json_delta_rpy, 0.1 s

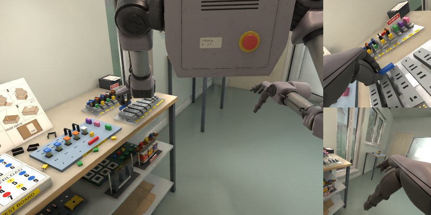R 316 -239 211, 45 38 -81, 89 -17 42, 96, tips 15 -12 123, 26 105 124, 5 106 125, -16 106 122, -40 102 103. L 602 389 67, 3 4 -100, -47 -88 -5, 3, tips 15 -39 124, 21 -57 125, 5 -57 125, -12 -43 56, -28 -40 50. Base. Camera -658 134 655, 90 3 -44, 2 -100 -3

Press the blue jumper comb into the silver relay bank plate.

{"left": {"position": {"x": -0.5, "y": -0.2, "z": -1.3}, "rotation": {"roll": 0.2, "pitch": 0.2, "yaw": 0.0}, "grip": 0.00}}
